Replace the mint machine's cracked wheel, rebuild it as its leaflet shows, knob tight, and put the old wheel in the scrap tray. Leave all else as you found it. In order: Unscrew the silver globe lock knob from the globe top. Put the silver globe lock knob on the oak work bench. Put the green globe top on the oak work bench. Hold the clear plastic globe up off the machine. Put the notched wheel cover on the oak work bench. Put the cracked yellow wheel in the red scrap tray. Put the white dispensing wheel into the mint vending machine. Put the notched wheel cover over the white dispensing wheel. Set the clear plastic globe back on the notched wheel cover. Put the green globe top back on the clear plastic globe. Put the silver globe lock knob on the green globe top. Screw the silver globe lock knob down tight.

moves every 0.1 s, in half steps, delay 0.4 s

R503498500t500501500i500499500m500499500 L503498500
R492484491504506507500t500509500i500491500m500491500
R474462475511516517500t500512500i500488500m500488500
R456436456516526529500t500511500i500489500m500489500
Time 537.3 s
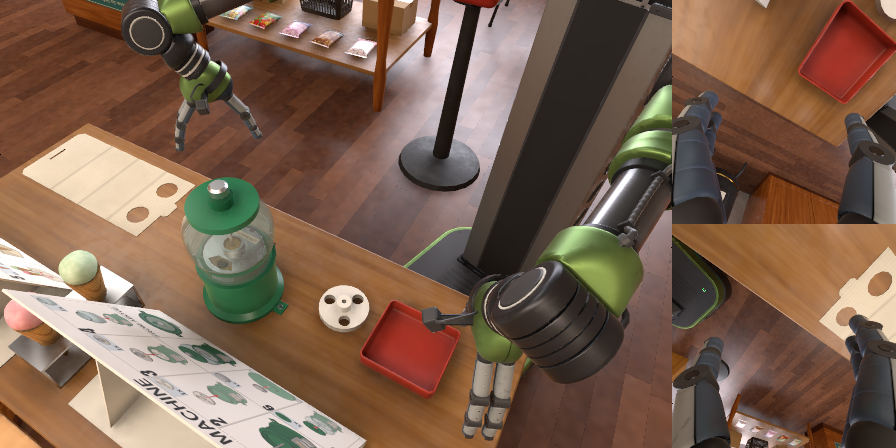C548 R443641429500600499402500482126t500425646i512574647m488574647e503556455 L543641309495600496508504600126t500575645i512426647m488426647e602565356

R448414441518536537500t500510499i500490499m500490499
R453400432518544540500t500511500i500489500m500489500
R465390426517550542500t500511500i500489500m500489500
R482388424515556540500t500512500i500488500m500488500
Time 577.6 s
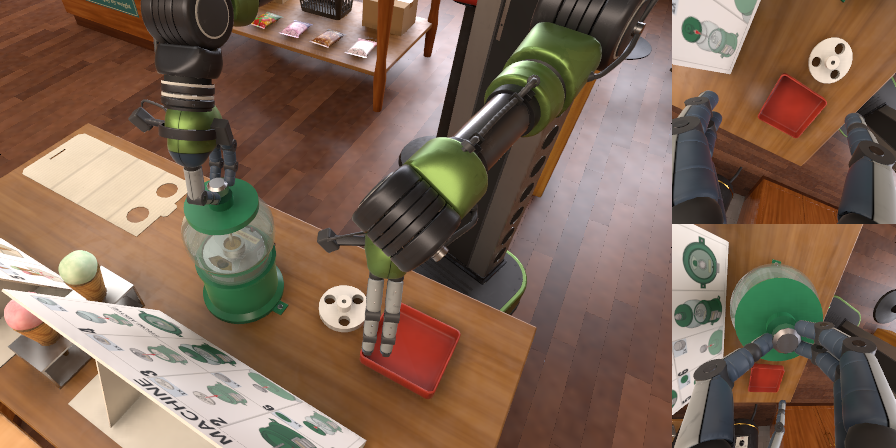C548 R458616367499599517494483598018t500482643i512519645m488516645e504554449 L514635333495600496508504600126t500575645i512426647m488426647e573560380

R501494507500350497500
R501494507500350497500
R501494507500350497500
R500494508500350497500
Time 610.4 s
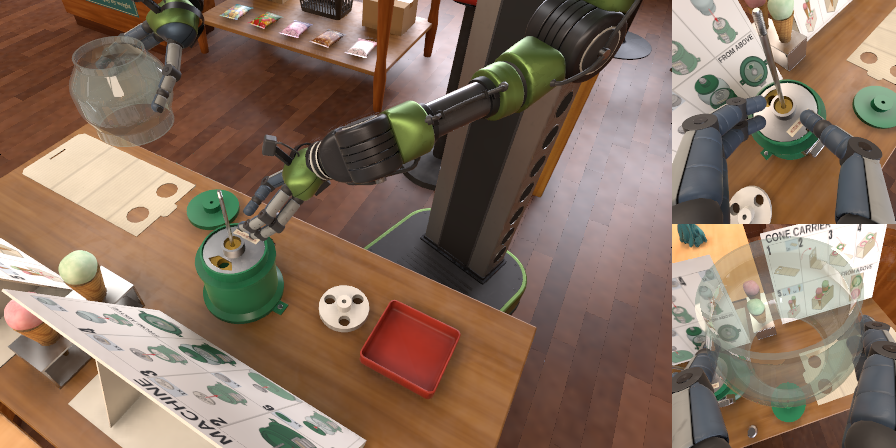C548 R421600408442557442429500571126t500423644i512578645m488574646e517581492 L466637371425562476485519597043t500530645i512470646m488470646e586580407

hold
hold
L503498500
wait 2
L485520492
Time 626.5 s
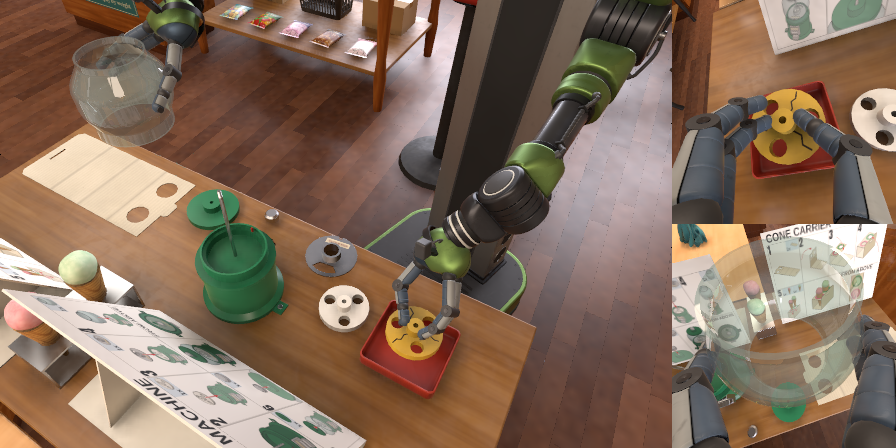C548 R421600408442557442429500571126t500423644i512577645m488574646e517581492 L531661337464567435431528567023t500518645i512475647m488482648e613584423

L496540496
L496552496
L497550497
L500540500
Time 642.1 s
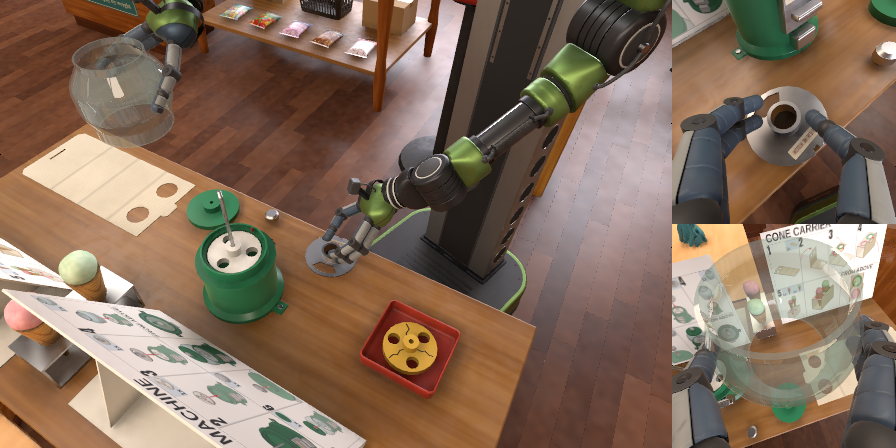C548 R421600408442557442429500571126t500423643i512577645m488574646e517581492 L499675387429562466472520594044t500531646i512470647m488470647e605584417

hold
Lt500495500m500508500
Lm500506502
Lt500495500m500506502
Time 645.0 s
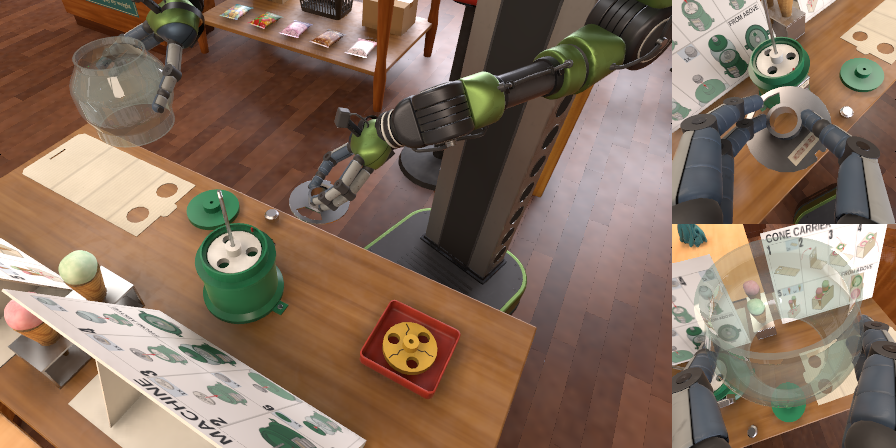C548 R421600408442557442429500571126t500423643i512577645m488574646e517581492 L491628383427562471478519596034t500525645i512470647m488477649e614584421

L401424452
L392448448500506500500
L392472448
L406496454500506500500
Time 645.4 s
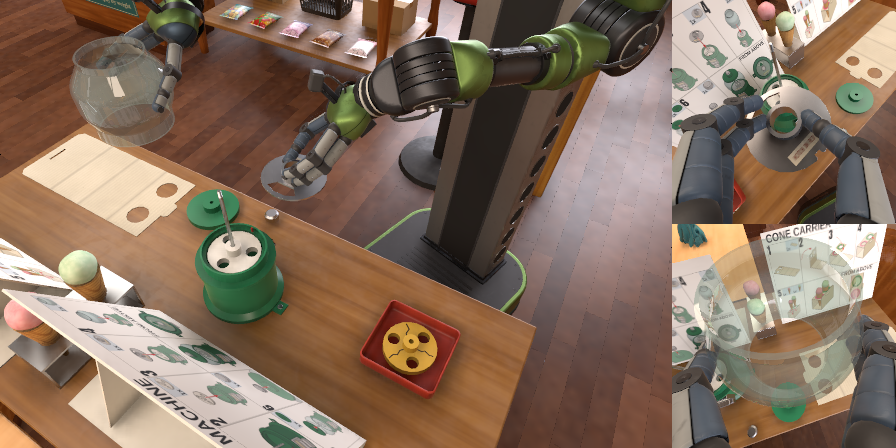C548 R421600408442557442429500571126t500423643i512577645m488574646e517581492 L480614378427562472480520596034t500525645i512470647m488477649e602583415

L426514465
L456516479
hold
hold
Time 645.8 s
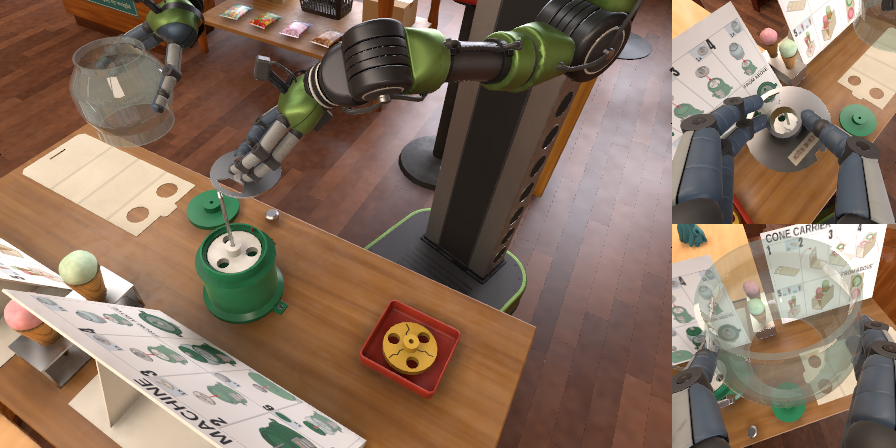C548 R421600408442557442429500571126t500423643i512577645m488574646e517581492 L462608370426563475484520597034t500525645i512470647m488477649e585580407

L501498499
hold
hold
hold
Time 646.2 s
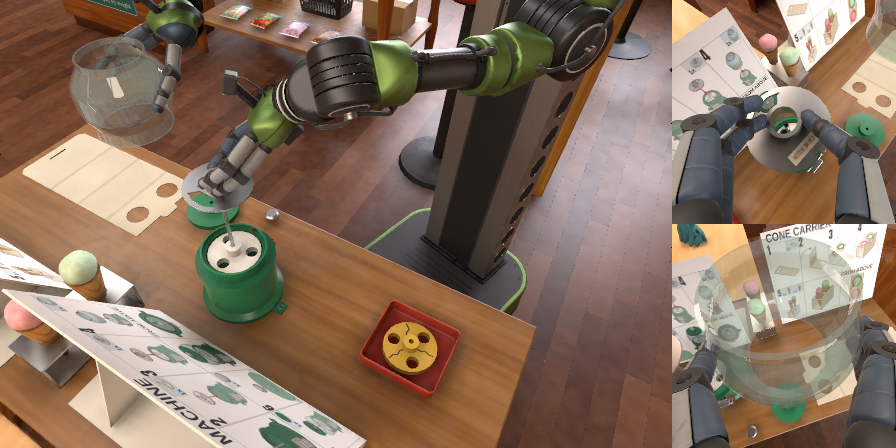C548 R421600408442557442429500571126t500423643i512577645m488574646e517582492 L458610368426563475484520597034t500525645i512470647m488477649e579577404

hold
L501522501
L503548503499500499500
L503578503
L503594503497498497500
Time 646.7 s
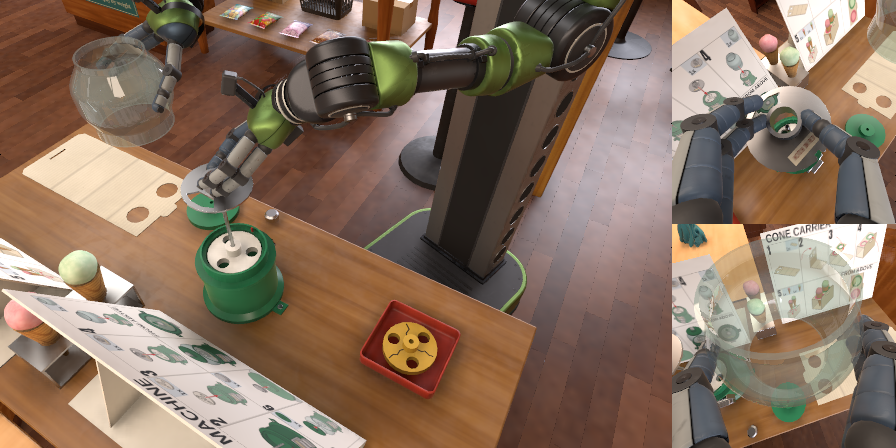C548 R421600408442557442429500571126t500423643i512577645m488574646e517582492 L457610367426563475484520597034t500525645i512470647m488477649e579577404

L504602502
L503604503497498497500
L504594502
L504580502
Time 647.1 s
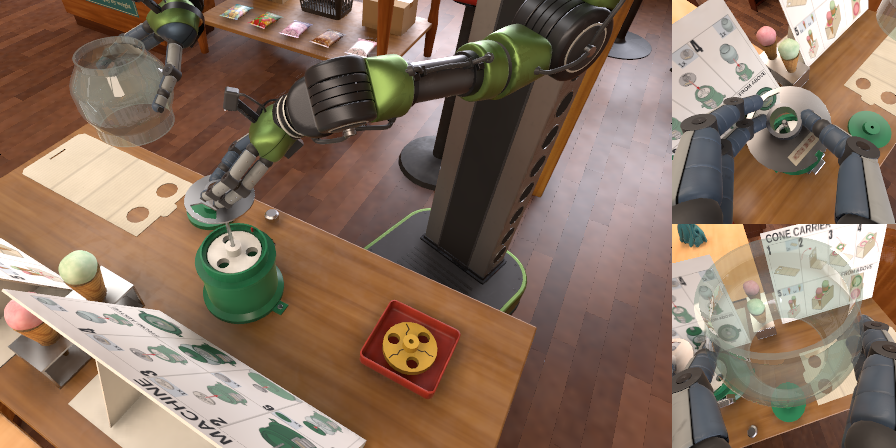C548 R421600408442557442429500571126t500423643i512577645m488574646e517582492 L457620368427563475484521597034t500525645i512470647m488477649e579577404

L504560502499498499500
L504544502
L503532503
L504524502
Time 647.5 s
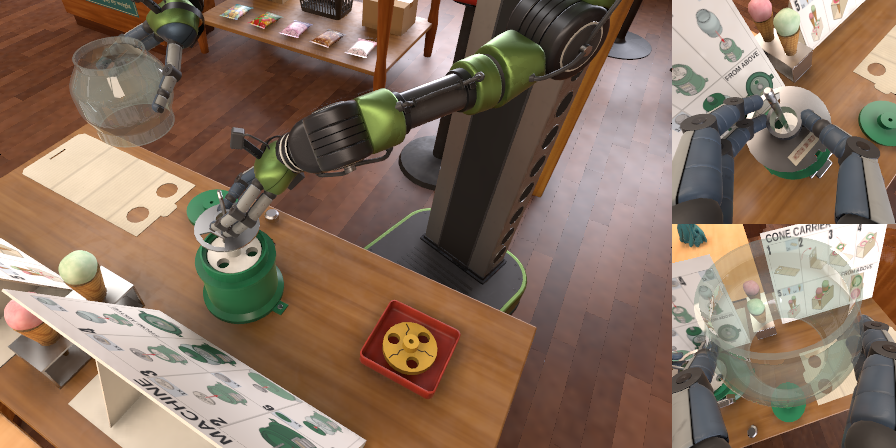C548 R421600408442557442429500571126t500423643i512577645m488574646e517582492 L457635368428564473484522596034t500525645i512470647m488477649e577576403

L501516501
L503514500
L503512500
L503516500
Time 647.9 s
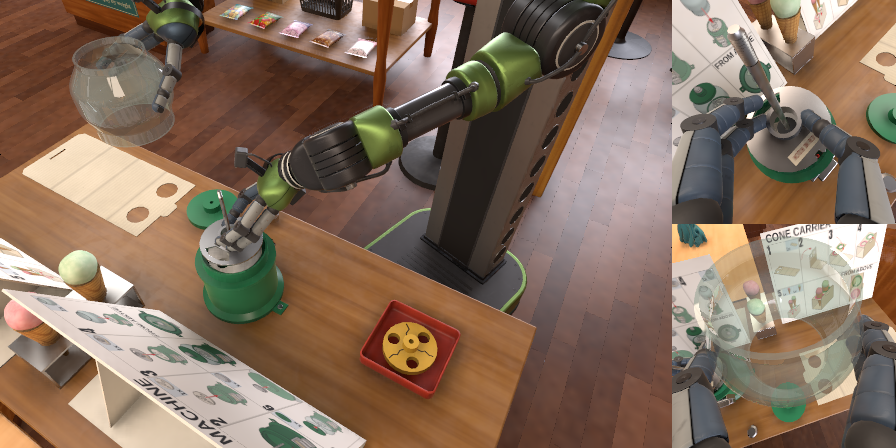C548 R421600408442557442429500571126t500423643i512577645m488574646e517582492 L457642368428564473483522596034t500525645i512470647m488477649e575576402

L503516500
L503518500
hold
hold
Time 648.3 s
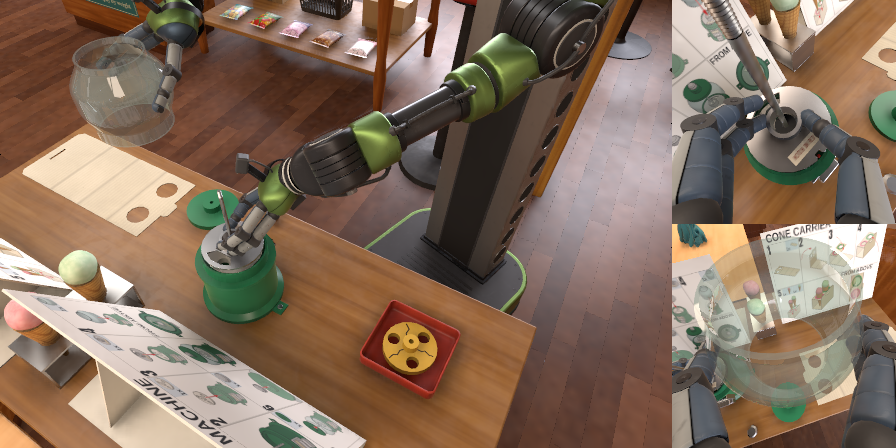C548 R421600408442557442429500571126t500423643i512577645m488574646e517582492 L457644368428564473483522596034t500525645i512470647m488477649e574575402

hold
hold
L501500501t500501500m500507498
L501500501500498500500t500501500m500502499
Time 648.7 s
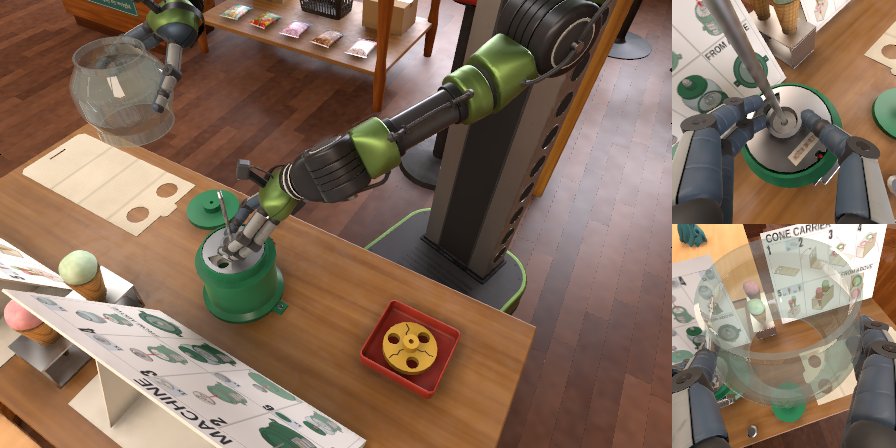C548 R421600408442557442429500571126t500423643i512577645m488574646e517582492 L457647368428564473483522596034t500525645i512470647m488477649e573575401

Li500499500m500499500
L506496503500500500500t500501500i500497500m500497500
L517480506t500502500i500496500m500496500
R506498497 L532462511t500504500i500495500m500495500
R519496485500496500500 L552440512503496497500i500498500m500491499
R538494467500490500500 L568424508507490496500t500502500i500501500m500494498
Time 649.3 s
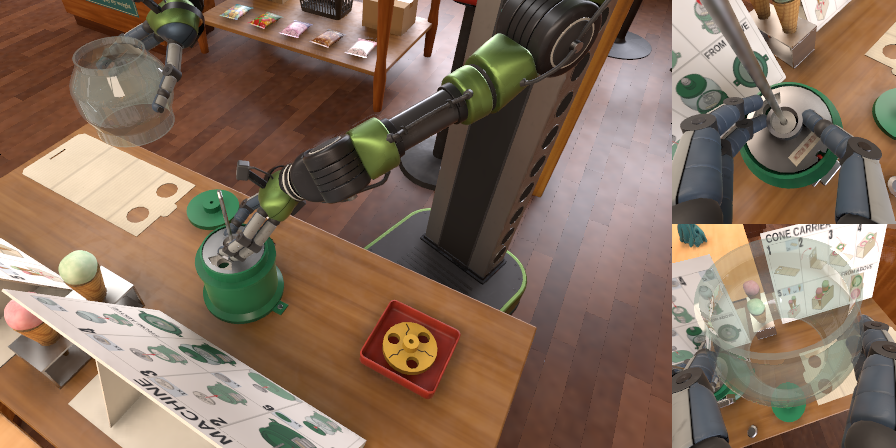C548 R421600408442557442429500571126t500423643i512577645m488574646e517582492 L457647368428564472483522596037t500527645i512470647m488476649e573574401

R561492446501482501500t500544508m500464506 L582416495512484495500i500504500m500497498
R582490427501474501500 L591416481514480495500m500501499
R594488416500470500500 L599420468516478496500
R598486409499468501500 L602424457516478496500
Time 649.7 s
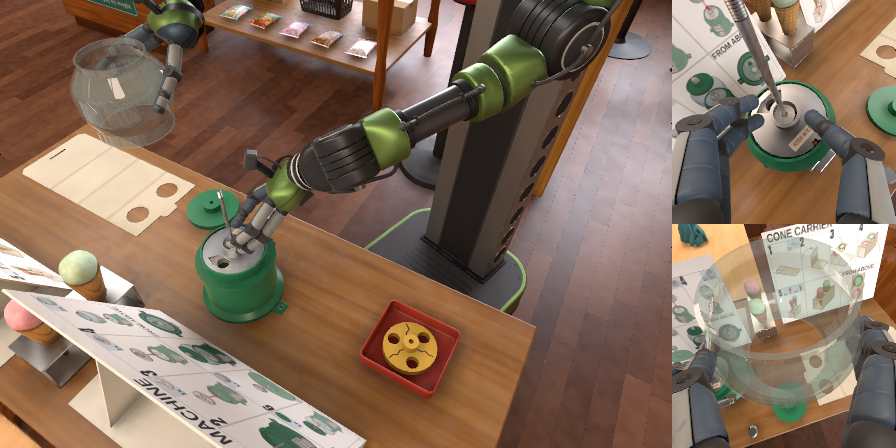C548 R424600405444558441427500569126t500423643i512577645m488574646e518582492 L465638369430566472481521596046t500531645i512467647m488469648e582578405

R600486408499468501500 L605432452516478496500
R600486408500468500500 L608438449516476494500
R600490408500468500500 L611446446516476494500
R597498410500468500500 L612454445516476494500
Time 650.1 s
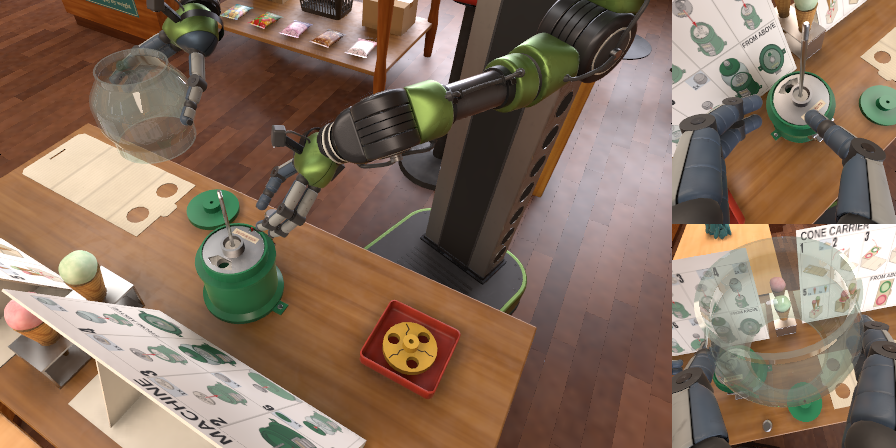C548 R437598392453557433418499557126t500423643i512577645m488574646e519582490 L480626364435570470470513595044t500531645i512470647m488470647e594582410

R582526424500472500500 L614464446517476495500
R564560443500478500500 L612474448517478495500
R539594466499486499500 L602486454514480495500
R522614485 L583492464510484496500
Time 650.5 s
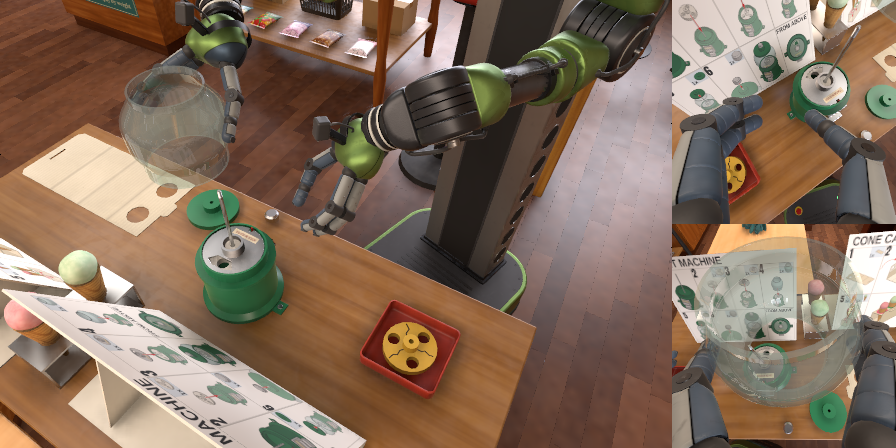C548 R451597379463558427410499544126t500423643i512577645m488574646e518581485 L494619357440574469461507592044t500531645i512470647m488470647e602583413

R509626497 L555498477506488497500
R503628503 L530498488
R501616504
R501596504
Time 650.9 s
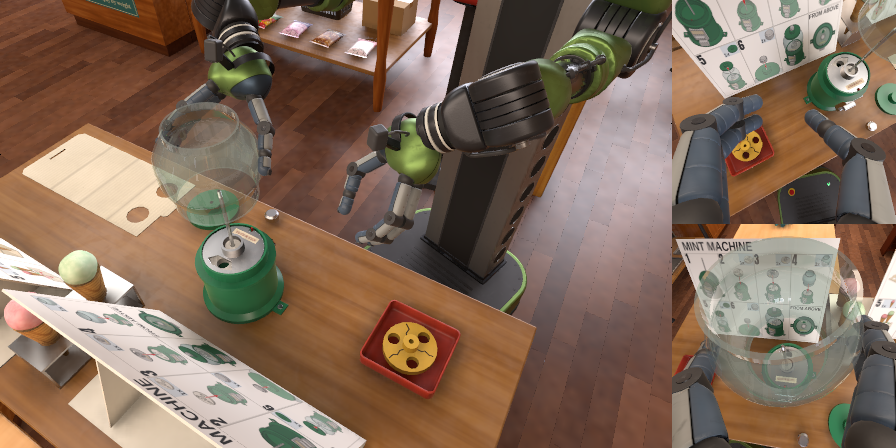C548 R459612371471558424406499535126t500423643i512577645m488574646e518580483 L512616349446578469450500587044t500531645i512470647m488470647e607584416

R503562503
R503532503
L501498501
hold
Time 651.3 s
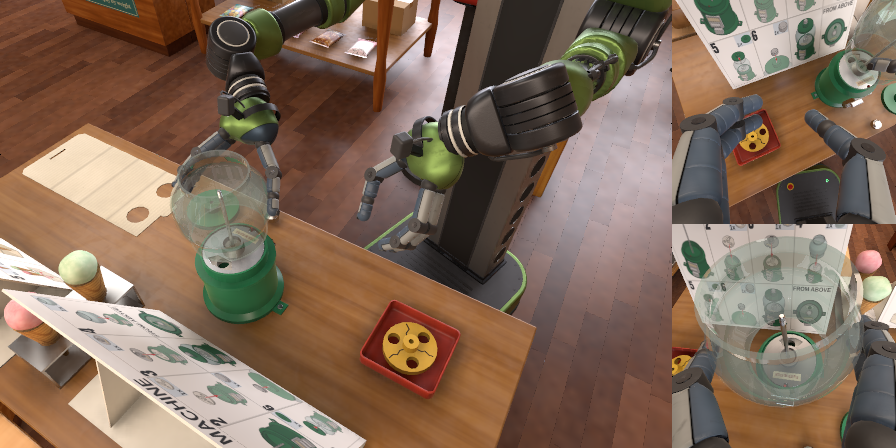C548 R459630371471557423406500535126t500423643i512577645m488574646e517580482 L514616348447579468448500586044t500531645i512470647m488470647e608584417

hold
hold
hold
hold
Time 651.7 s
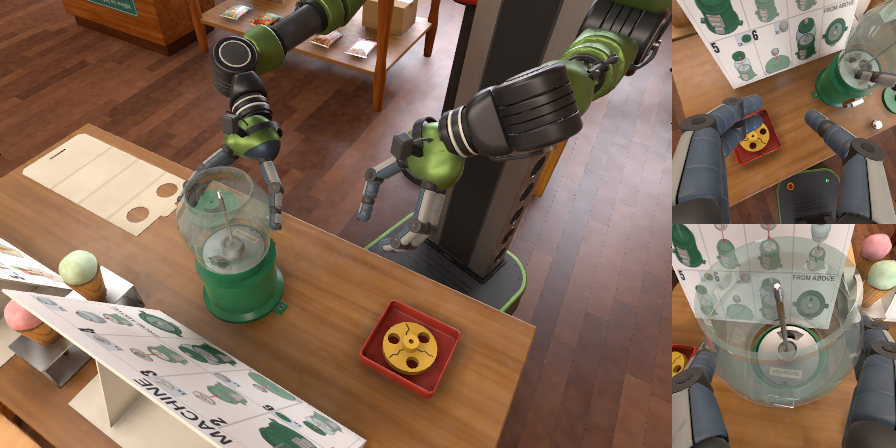C548 R459632371471558424406500535126t500423643i512577645m488574646e517580481 L514616348447579468448500586044t500531645i512470647m488470647e608584417

hold
L500500503
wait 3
R503502503 L501498501
R501506504
R500508503
R500510503
R501508501
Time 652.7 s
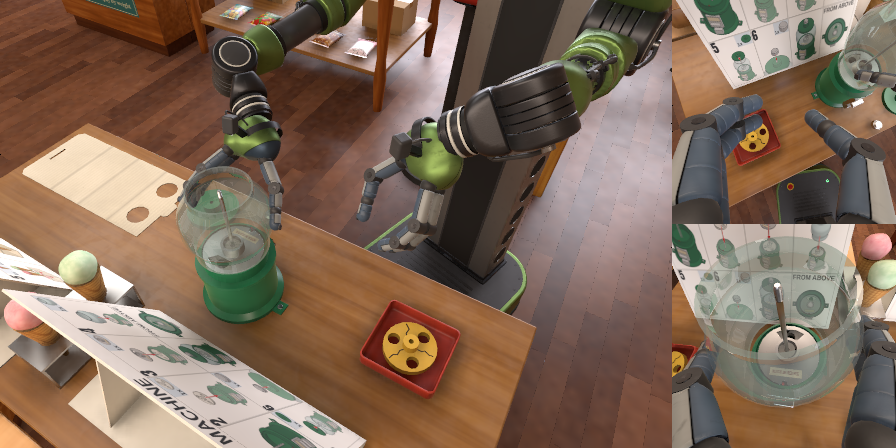C548 R459632371471558424406500535126t500423643i512577645m488574646e517580481 L514616348447579468448500586044t500531645i512470647m488470647e607584416

R501510501
R501510501
R501512501
R501510501
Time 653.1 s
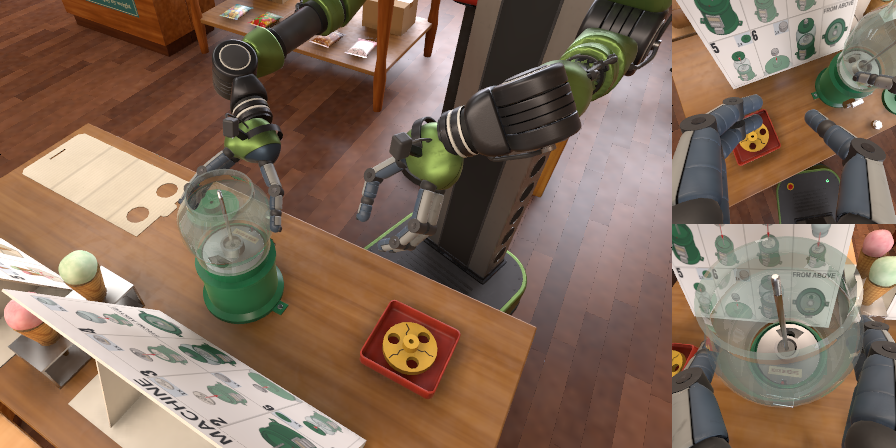C548 R459634372471558424406500535126t500423643i512577645m488574646e517580481 L514616348447579468448500586044t500531645i512470647m488470647e607584416

Ri500451507m500465506
hold
hold
hold
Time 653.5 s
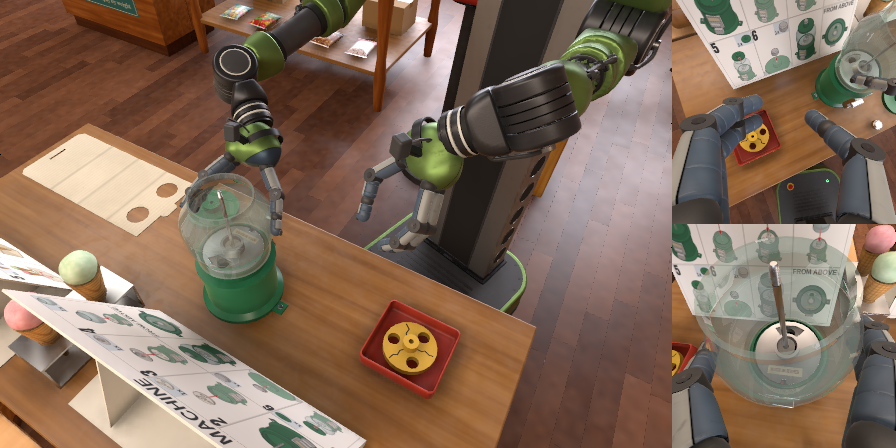C548 R459636372471558423406500535126t500423643i512577645m488574646e516579481 L514616348447579468448500586044t500531645i512470647m488470647e607584416

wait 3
R501498504
hold
hold
R501504501
R501512501
R501516501
R501516501
hold
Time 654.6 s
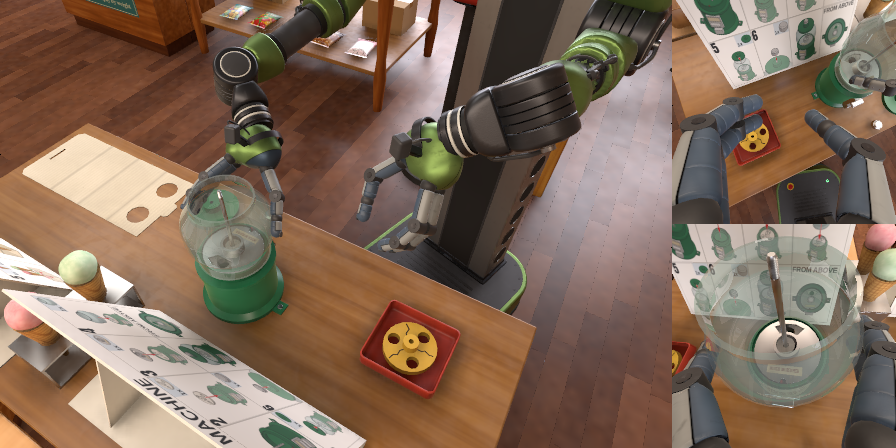C548 R459637372471558424406500535126t500423643i512577645m488574646e516579481 L514616348447579468448500586044t500531645i512470647m488470647e607584416

hold
hold
hold
R501500501500498500500t500533508i500463508m500474506
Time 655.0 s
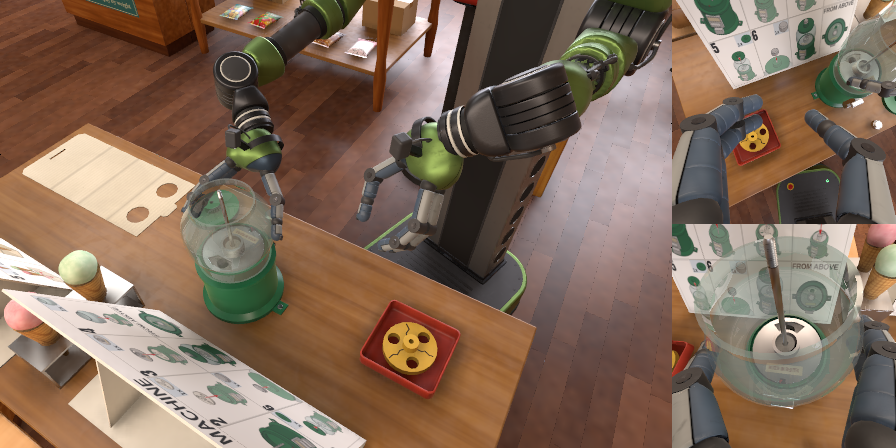C548 R459640372471558424406500535126t500423643i512577645m488574646e515579480 L514616348447579468448500586044t500531645i512470647m488470647e607584416

Rt500511504i500488505m500491503
Rt500499500i500501500m500501500
R503494506500500500500t500498500i500502499m500502499
R508482517500502500500t500498499i500502498m500503498
R513466532t500498499i500503498m500504498
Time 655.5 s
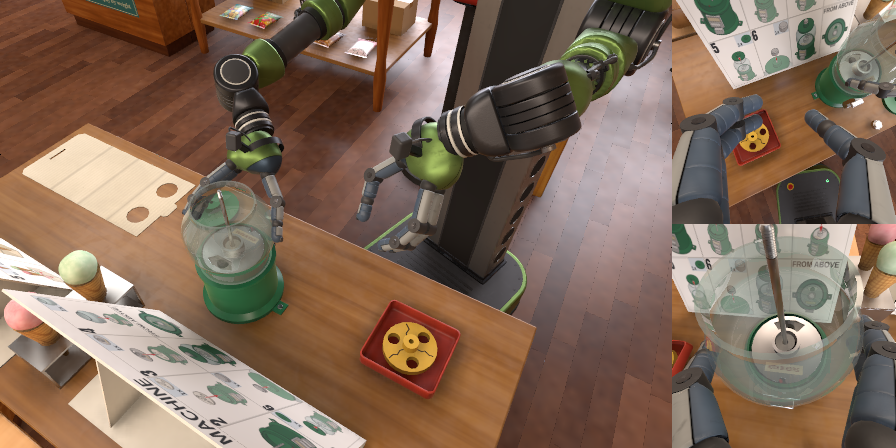C548 R459640372471558423406500535126t500422643i512577645m488574646e515579479 L514616348447579468448500586044t500531645i512470647m488470647e607584416

R518452546t500489493i500511492m500511493
R521442555t500484489i500517489m500517489
R523438560t500487491i500512491
R523436560t500494495i500506496
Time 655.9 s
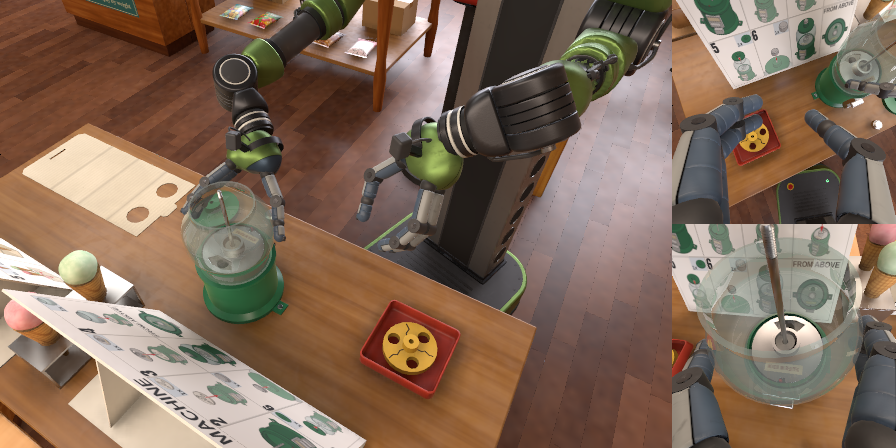C548 R459639373471558424406500535126t500419642i512580643m488577645e517580482 L514616348447579468448500586044t500531645i512470647m488470647e607584416

R520440557i500501499
R519446550
R514462536
hold
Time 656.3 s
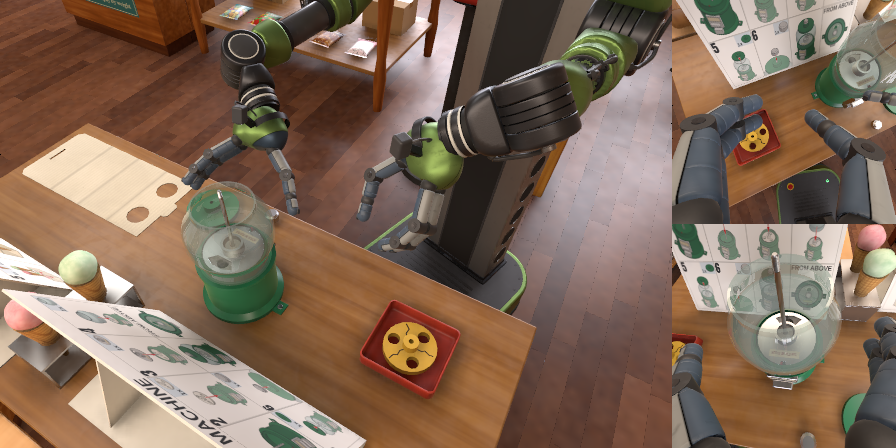C548 R462630381471558424406500535126t500405633i512594634m488592635e524582490 L514616348447579468448500586044t500531645i512470647m488470647e607584416

hold
hold
hold
R488516525504508502500t500505503i500496502m500496502
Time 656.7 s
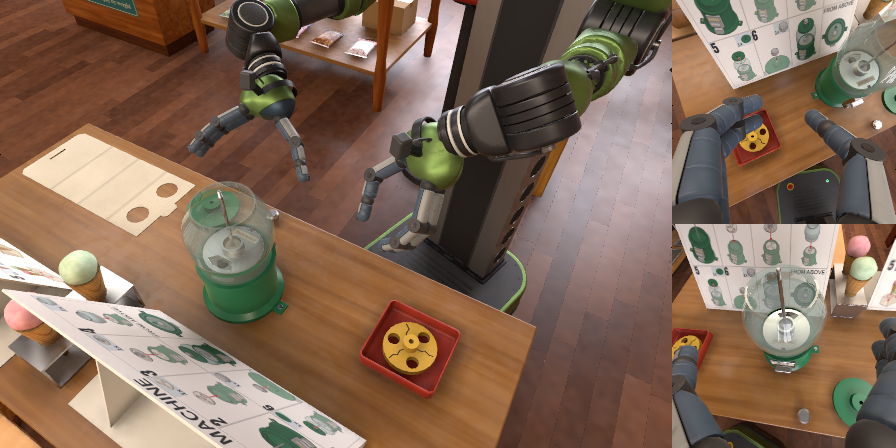C548 R465622388471558424406500535126t500405632i512594634m488594634e529583495 L514616348447579468448500586044t500531645i512470647m488470647e607584416

R474536549510518502500t500512509i500489508m500488508
R462560571517528501500t500512509i500489508
R454574580518534499500t500511508i500488508m500488508
R450584584520538501500t500513507i500485508m500488508
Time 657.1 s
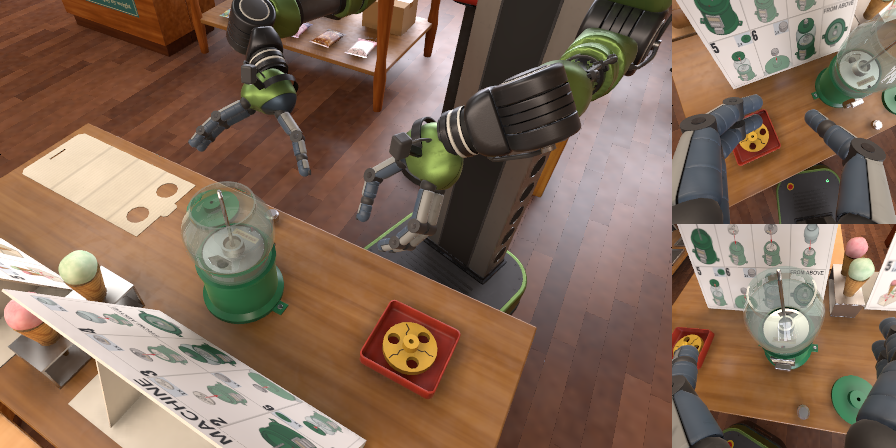C548 R465623389470558424407499536126t500405632i512594634m488593634e529583495 L514616348447579468448500586044t500531645i512470647m488470647e607584416

R449590583520538501500t500513505i500486506m500488506
R447594582523538501500t500513503i500487503m500488503
R449596580523538501500t500512501i500489501m500486501
R449598577523538501500t500512500i500488500m500489500
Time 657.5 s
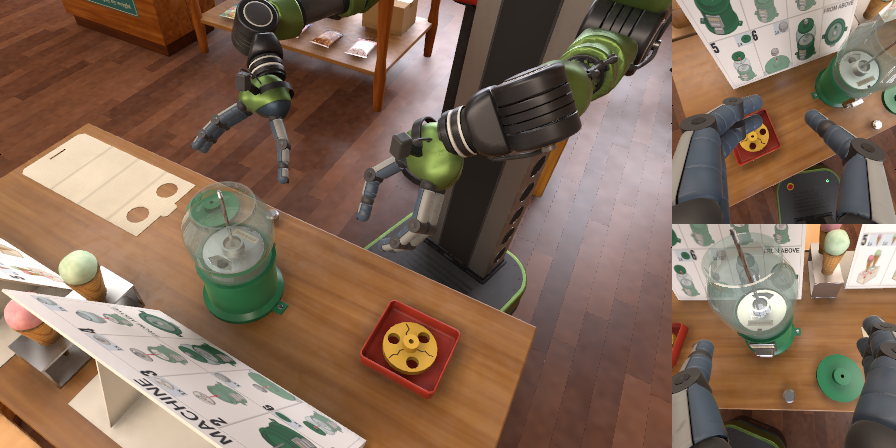C548 R457635402458565437415495552126t500422644i512578644m488578645e532584499 L514616348447579468448500586044t500531645i512470647m488470647e607584416

R452596572520536501500t500511500i500488500m500489500
R455586558517534501500t500511500i500488500m500489500
R460572542514528501500t500511500i500488500m500489500
R474548524511518500500t500511500i500488500m500489500
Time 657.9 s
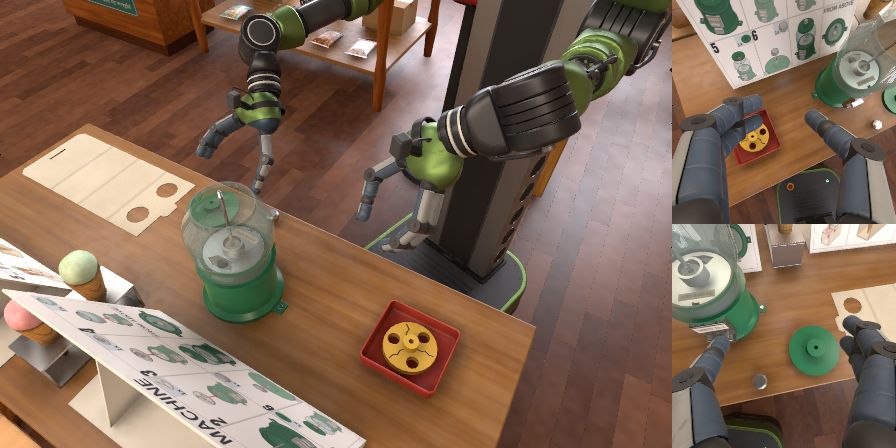C548 R449648413448571452425489565111t500436646i512564647m488563647e533584499 L514616348447579468448500586044t500531645i512470647m488470647e607584416

Rt500511500i500488500m500489500
Rt500511500i500488500m500489500
Rt500511500i500488500m500489500
Rt500511500i500488500m500488500
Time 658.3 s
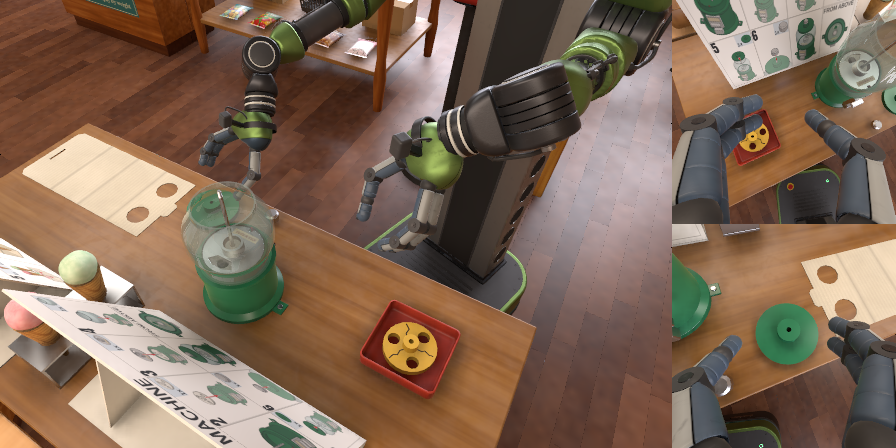C548 R443661421441574467436483575084t500449646i512550647m488551647e530584497 L514616348447579468448500586044t500531645i512470647m488470647e607584416

Rt500505500i500495500m500490500
Rt500505500i500495500m500495500
Ri500498500
R496508498m500498500
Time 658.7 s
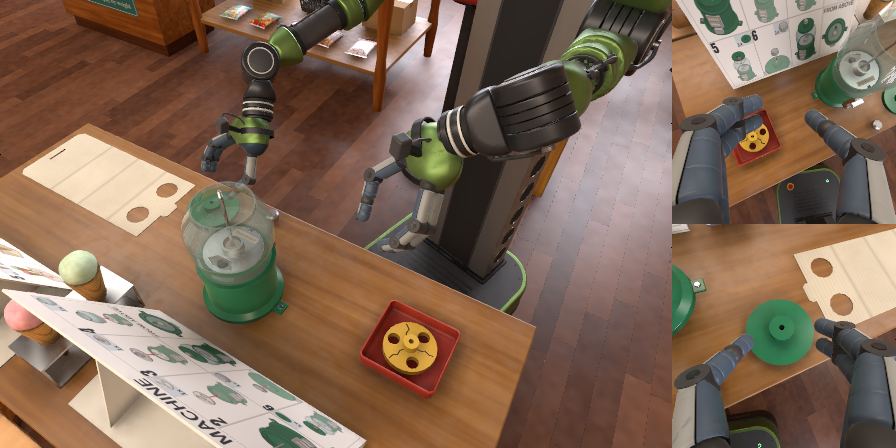C548 R442662421441574469437482576058t500462646i512536647m488538647e530584497 L514616348447579468448500586044t500531645i512470647m488470647e607584416

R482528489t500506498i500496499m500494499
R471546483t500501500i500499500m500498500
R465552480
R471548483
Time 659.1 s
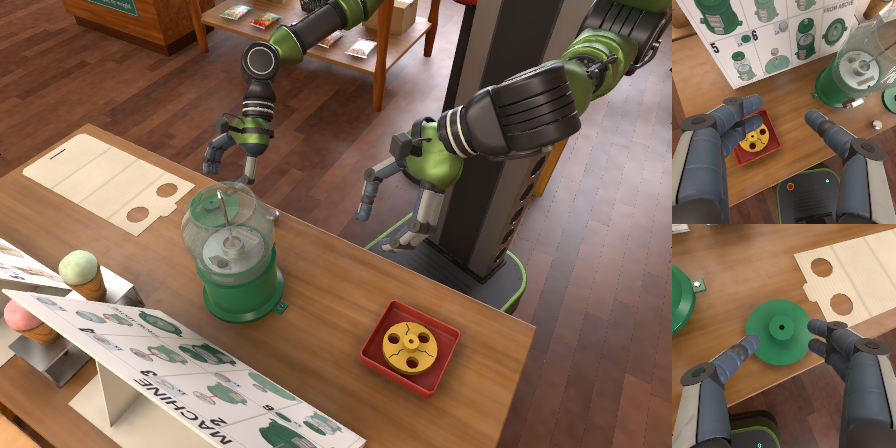C548 R442662421441575469437482576049t500467646i512532647m488533647e530584497 L514616348447579468448500586044t500531645i512470647m488470647e607584416

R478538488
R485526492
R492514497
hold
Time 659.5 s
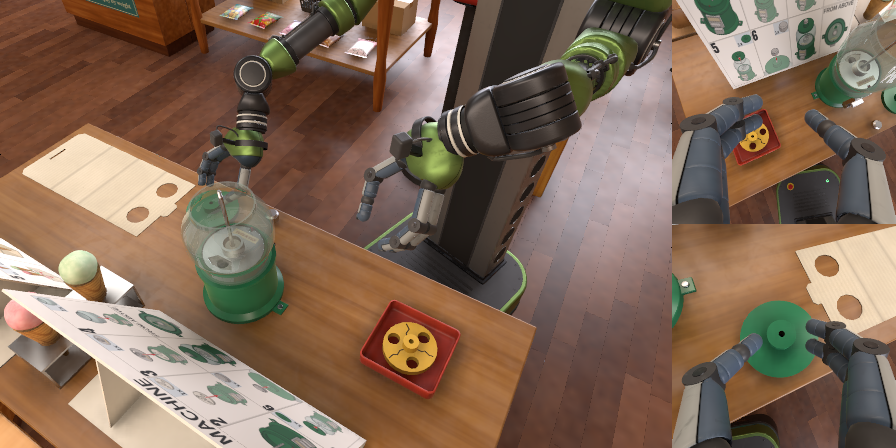C548 R437670418441574469437482576046t500468646i512531647m488530647e521582492 L514616348447579468448500586044t500531645i512470647m488470647e607584416

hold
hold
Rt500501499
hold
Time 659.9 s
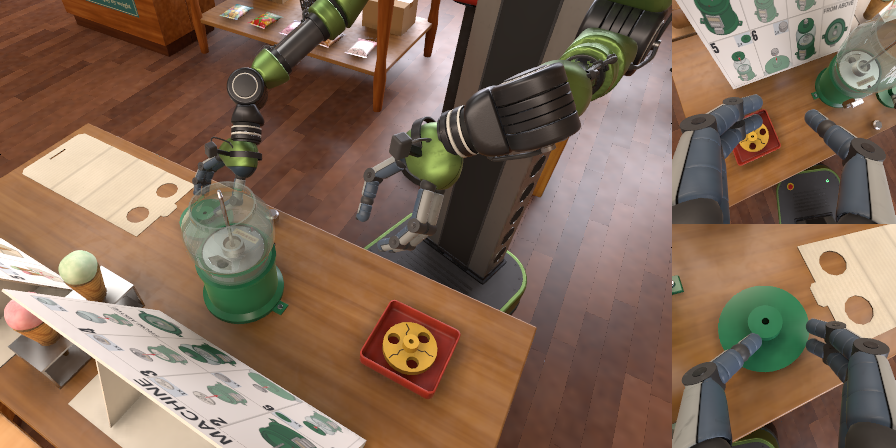C548 R435673417441574469437482576046t500467646i512531647m488531647e517581489 L514616348447579468448500586044t500531645i512470647m488470647e607584416

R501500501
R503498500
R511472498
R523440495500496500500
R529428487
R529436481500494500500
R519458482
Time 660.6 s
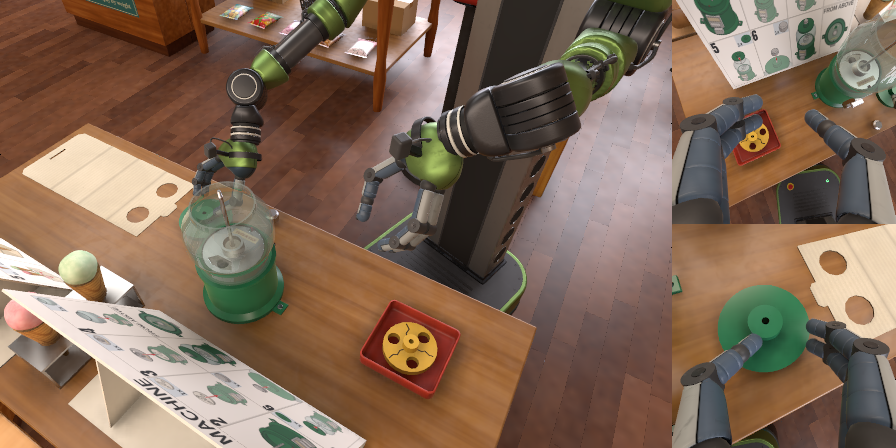C548 R435673417441575469437482576046t500468645i512531647m488531647e518581489 L514616348447579468448500586044t500531645i512470647m488470647e607584416

R510478488
hold
hold
R501498501
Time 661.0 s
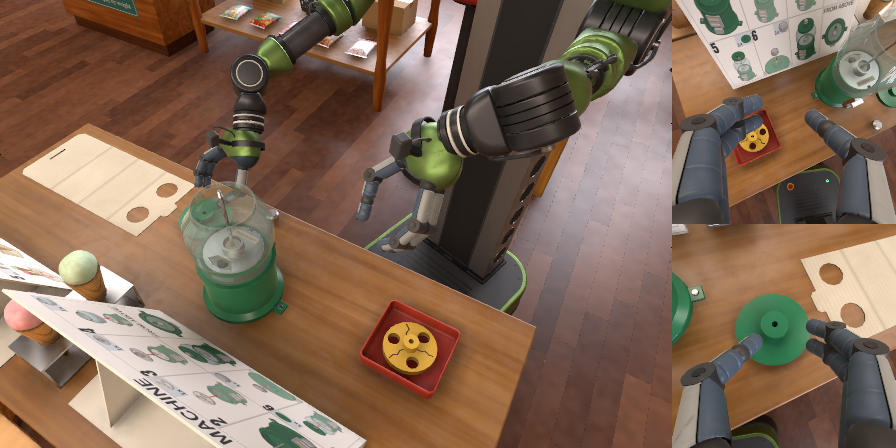C548 R439664415442575468436482574046t500468645i512531647m488531647e524583493 L514616348447579468448500586044t500531645i512470647m488470647e607584416

hold
R501500501
R490516493
R477538484
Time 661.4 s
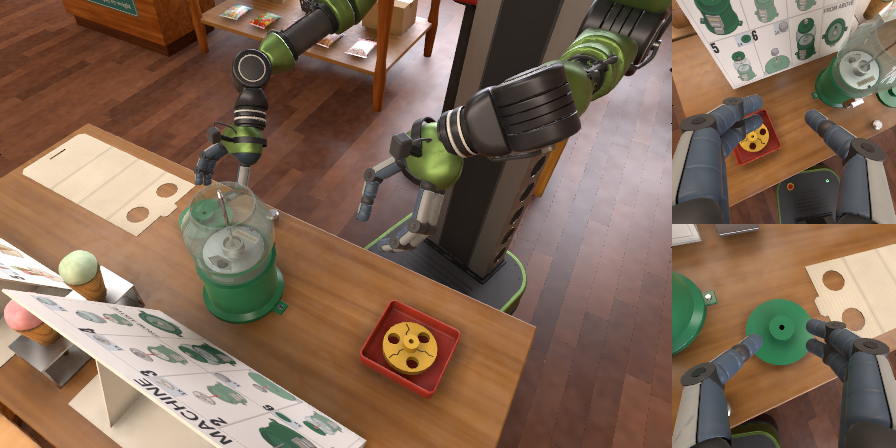C548 R439662414442575467435482574046t500468645i512531647m488531647e524583493 L514616348447579468448500586044t500531645i512470647m488470647e607584416

R468552480
R468552480
R474544483
R481532488
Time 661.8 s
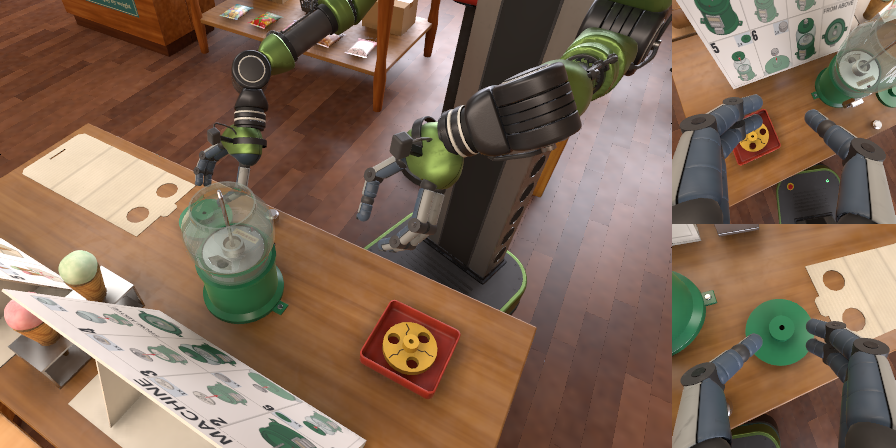C548 R438664413442575467435482574046t500468645i512531647m488531647e522582491 L514616348447579468448500586044t500531645i512470647m488470647e607584416

R489520494
hold
hold
hold
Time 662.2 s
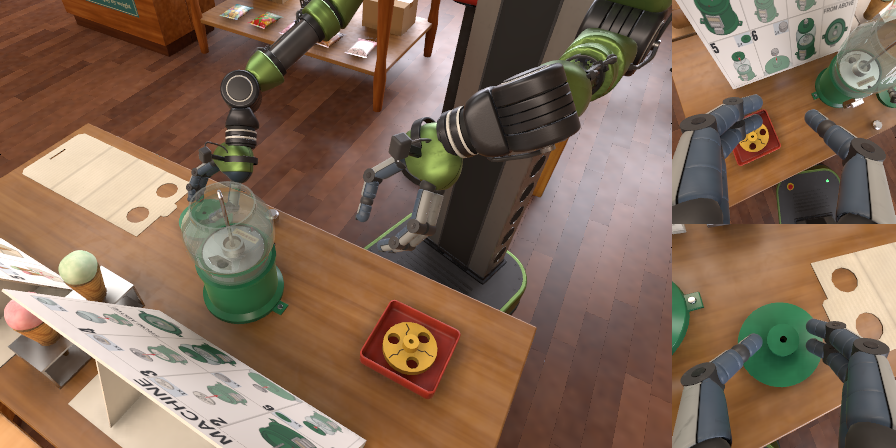C548 R433672410442574467435482574046t500468645i512531647m488531647e513579484 L514616348447579468448500586044t500531645i512470647m488470647e607584416

hold
Rt500504501m500495500
Rt500506501m500494502
Rm500494501
Rt500503500m500493501
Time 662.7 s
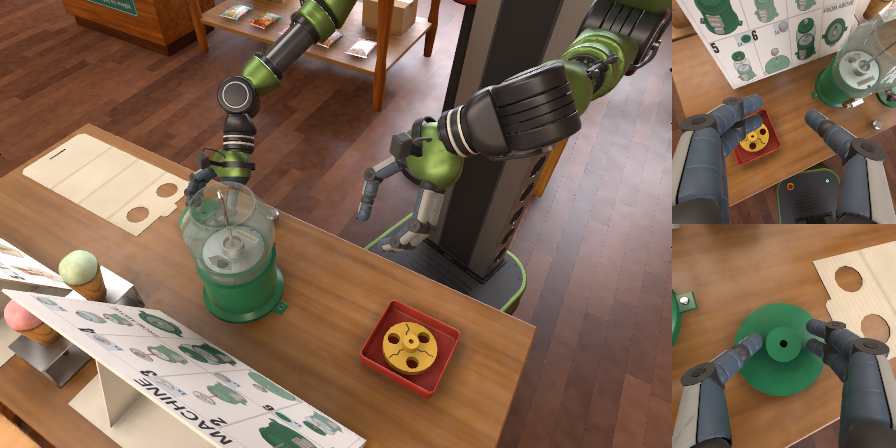C548 R433673410442575467435482574046t500468645i512531647m488531647e511579483 L514616348447579468448500586044t500531645i512470647m488470647e607584416

Rt500503499m500491499
Rt500504499m500491499
Rt500505499m500490499
Rt500506498
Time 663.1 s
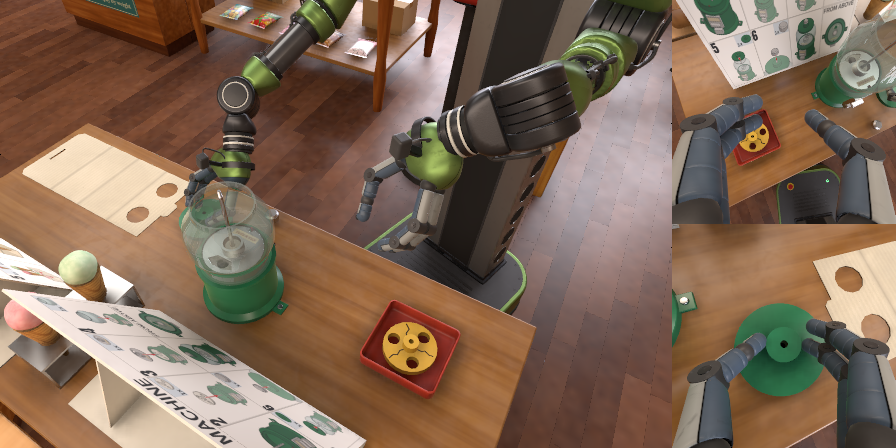C548 R433673410442575467435482574037t500473646i512531647m488524648e511579483 L514616348447579468448500586044t500531645i512470647m488470647e607584416

Rt500507498
hold
Rt500508498
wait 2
R500474500
R501448501500496500500
R500412500500492500500
R503388500500486500500
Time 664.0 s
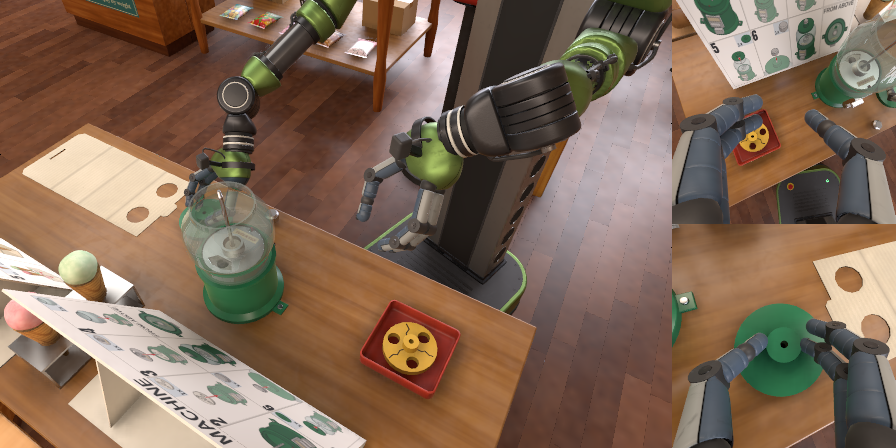C548 R433673410442575467435482574036t500475645i512531647m488523649e511579483 L514616348447579468448500586044t500531645i512470647m488470647e607584416

R504370496500482500500
R509362492500480500500
R512360486500480500500
R515360478500480500500
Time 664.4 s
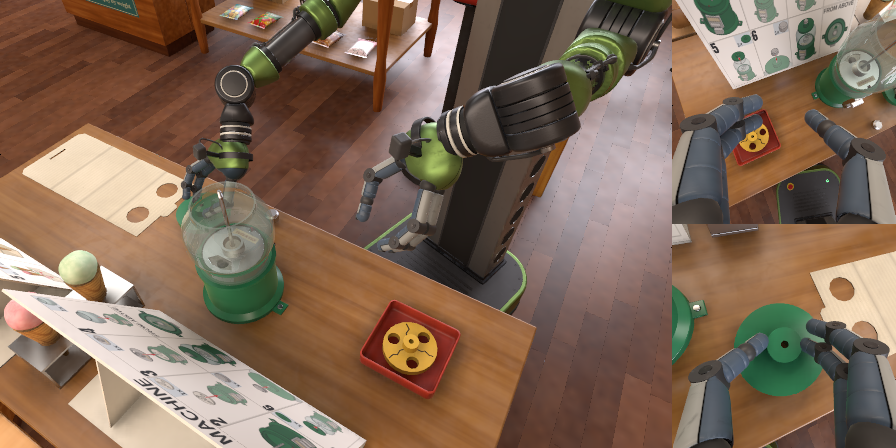C548 R433663409443575465433482572035t500475645i512531647m488523650e516581487 L514616348447579468448500586044t500531645i512470647m488470647e607584416

R519362471500480500500
R524364461500480500500
R532368452500478500500
R536374442500478500500
